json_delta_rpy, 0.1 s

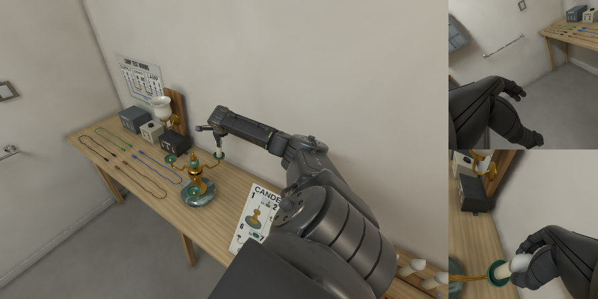R 520 -570 1065, -1 1 -100, 61 -79 -1, 27, tips 10 17 104, 20 56 106, 4 57 106, -8 34 49, -19 33 44. L 403 300 1098, 0 -27 -96, -100 -1 0, 65, tips 13 -1 104, 20 -78 106, 5 -78 105, -8 -34 55, -18 -33 50. Base. Head -53 41. Camera 104 -68 1594, 45 -60 -66, -79 -61 0

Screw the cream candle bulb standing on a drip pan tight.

{"right": {"position": {"x": -0.6, "y": 0.4, "z": 0.1}, "rotation": {"roll": 0.0, "pitch": 0.2, "yaw": 9.6}, "grip": 0.39, "thumb": {"thumb_x": 0.3, "thumb_y": -1.9, "thumb_z": 0.1}, "index": {"index_x": -0.1, "index_y": 2.8, "index_z": 0.0}, "middle": {"middle_x": -0.1, "middle_y": 3.9, "middle_z": -0.3}, "ring": {"ring_x": 0.1, "ring_y": -0.6, "ring_z": 1.2}}}
